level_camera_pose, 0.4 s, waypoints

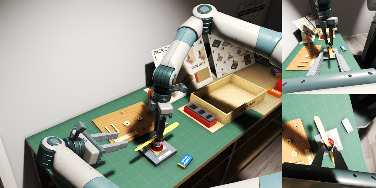R 105 720 806, 0 100 0, 22 0 -98, 32. L -46 651 679, 70 37 61, 66 0 -75, 45. Base. Camera 835, 3 56 83, 100 -5 0
R526680452500600500522500402032 L489663420570537561566500425045 B500500500

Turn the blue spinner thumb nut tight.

R526680452500600500548500412032
